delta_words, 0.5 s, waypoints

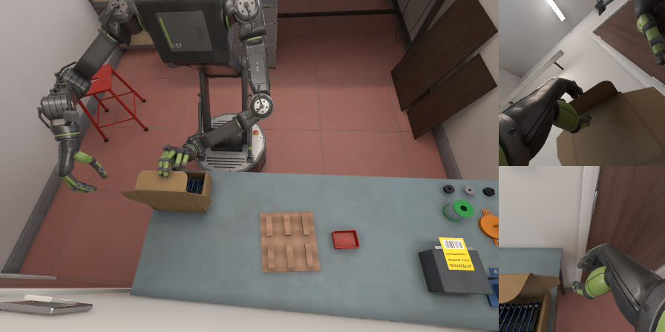R -504 603 282, 45 85 -28, -44 -7 -90, 30, tips 15 24 124, 21 69 125, 4 70 126, -12 70 121, -28 72 109. L -303 636 299, -10 -7 -99, -1 100 -6, 38, tips 15 -25 124, 23 -78 123, 6 -77 125, -10 -40 63, -22 -40 57. Base. Camera 813, -7 88 46, 100 8 0

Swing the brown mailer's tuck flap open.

R right 4 near 1 open 1t500500500i500500500m500500500r500500500l500500500 L right 2 up 16 away 16 tipaway 0 close 9t500500500i501511503m501508500r500500503l501501502 B500500500
